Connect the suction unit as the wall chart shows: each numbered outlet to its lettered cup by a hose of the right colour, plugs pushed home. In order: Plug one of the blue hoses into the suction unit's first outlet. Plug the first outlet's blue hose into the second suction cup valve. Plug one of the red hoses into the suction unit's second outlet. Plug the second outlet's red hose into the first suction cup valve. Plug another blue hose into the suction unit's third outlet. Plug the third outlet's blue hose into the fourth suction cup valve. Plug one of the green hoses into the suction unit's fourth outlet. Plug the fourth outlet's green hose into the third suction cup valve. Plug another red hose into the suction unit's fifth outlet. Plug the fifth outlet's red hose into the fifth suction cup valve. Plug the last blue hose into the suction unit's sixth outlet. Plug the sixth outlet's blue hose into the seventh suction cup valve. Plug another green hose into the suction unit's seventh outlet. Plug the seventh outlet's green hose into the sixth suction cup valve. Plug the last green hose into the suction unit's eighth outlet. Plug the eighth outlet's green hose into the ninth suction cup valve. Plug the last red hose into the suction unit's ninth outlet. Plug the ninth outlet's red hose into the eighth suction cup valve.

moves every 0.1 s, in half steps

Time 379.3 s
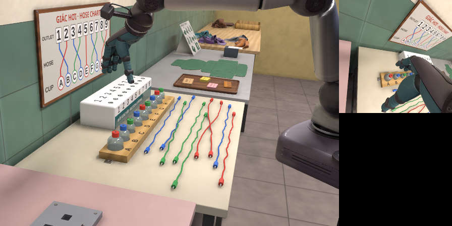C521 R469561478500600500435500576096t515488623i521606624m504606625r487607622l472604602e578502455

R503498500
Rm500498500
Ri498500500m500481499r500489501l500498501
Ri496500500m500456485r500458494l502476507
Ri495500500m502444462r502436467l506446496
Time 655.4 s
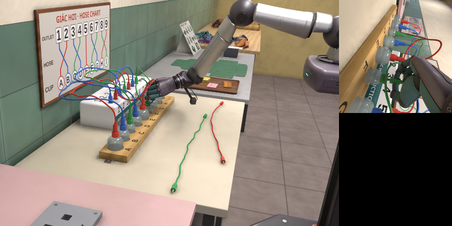C521 R482618606413545521470485406002t515533607i519555609m506546561r490544555l477543550e570525586

R503514503496500501500t505518489i504481487
R504516502t505520487i504479485
R504518502t506522486i505477483
R504520505
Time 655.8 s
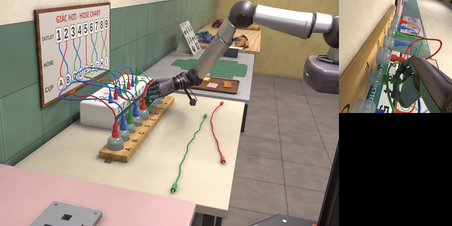C521 R482619606413544520470483406002t513534607i519555609m506545562r490543556l478542550e570526587

R504522505499502498500
R507524505
R501498502500500500500
hold
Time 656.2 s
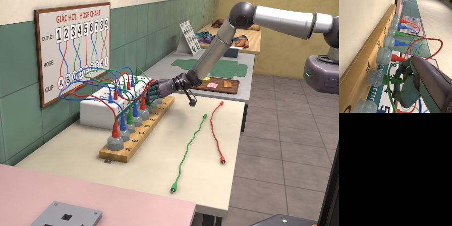C521 R482619606413544520470482406000t512535606i519555609m506545562r490543556l478542550e570527587

hold
hold
hold
hold
R504500502496500501500
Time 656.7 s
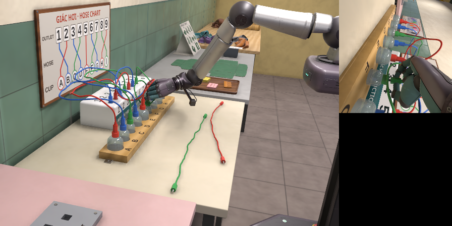C521 R482619606412544520470483406001t513535606i519555609m506545562r490543556l478542550e570526587

R507498505485500505500
R505498506481500506500
R505502506
R504506502493500504500
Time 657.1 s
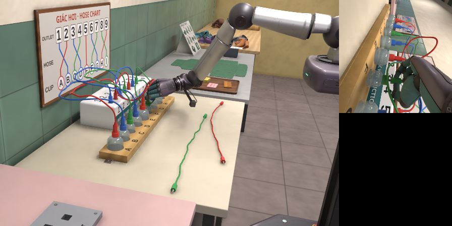C521 R482619606412544516471475408001t513534606i519555609m506545562r490543556l478542550e571528590

R504508502496500501500
R504510502498500504500
R506512500502502506500
R507514502501502507500
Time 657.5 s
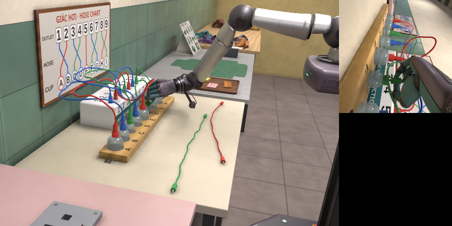C521 R482619606410541515471473408001t512535606i519555609m506545562r490543556l478542550e571530591

R505514503492500507500
R505514506487500500500
R502514506488500492500
R501514504495500485500
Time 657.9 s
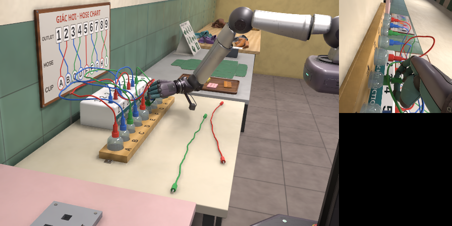C521 R482620606410541514472467410000t512535606i519555609m506545562r490543556l478542550e571532592

R501510502504500486500
R503508500510500494500
R504510499513500502500
R506512500509500511500
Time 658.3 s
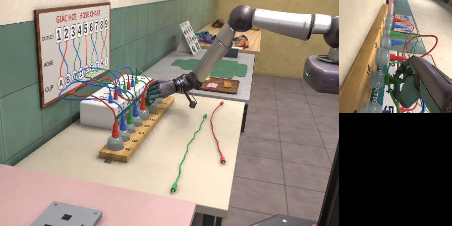C521 R482620606412544515470472409000t512535606i519555609m506545562r490543556l478542550e571530591

R507514502500500513500
R505516503494500508500
R505518503493500498500
R504520502496500493500
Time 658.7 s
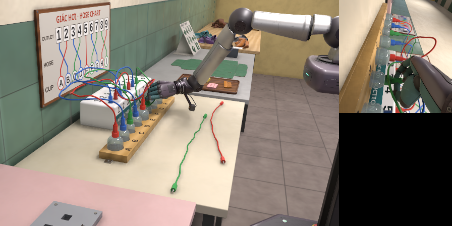C521 R482620606409540514472469409000t512535606i519555609m506545562r490543556l478542550e571533592

R501498502500500500500
hold
hold
hold
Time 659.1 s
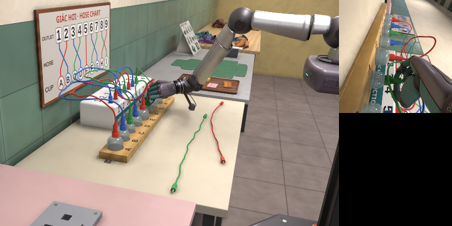C521 R482620606410540514472469409000t512535606i519555609m506545562r490543556l478542550e571532592

R503502500
hold
Rl500500501
R503500500t507518490i504481486m500499502r500499501
Rt506508496i501494494m500499505r500500503l500500503
R501498502t505496500i499508498m500498510r500498508l501497507
